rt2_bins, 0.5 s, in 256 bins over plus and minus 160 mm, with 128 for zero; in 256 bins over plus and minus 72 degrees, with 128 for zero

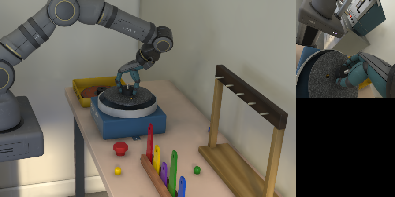R 475 33 123, 0 0 -100, -68 73 0, 33, tips 12 15 104, 18 59 105, 3 60 105. Base. Camera -46 -1359 742, 36 84 -40, 93 -37 5

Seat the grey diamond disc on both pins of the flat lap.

0 128 128 136 128 128 128 94 127 101 133 129 149 131 127 145 130 128 128 128
